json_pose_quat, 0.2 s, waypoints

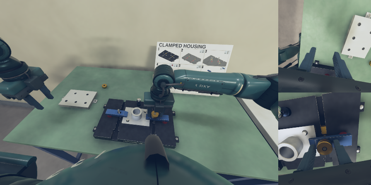R 375 -32 87, -1 1 -100, 9 -100 -2, 43. L 319 401 183, -1 0 -100, 100 -2 -1, 42. Base. Head 7 46. Camera 109 9 493, 69 8 -72, 12 -99 0
{"right": {"position": [0.375, -0.032, 0.087], "rotation": [0.008, -0.999, -0.044, 0.002], "gripper": 0.043}, "left": {"position": [0.319, 0.401, 0.183], "rotation": [0.004, -0.714, -0.700, 0.001], "gripper": 0.042}, "base": [0.000, 0.000, 0.000], "head": [0.117, 0.799]}

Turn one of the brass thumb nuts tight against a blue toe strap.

{"right": {"position": [0.375, -0.032, 0.088], "rotation": [0.007, -0.962, -0.273, 0.000]}, "head": [0.120, 0.799]}
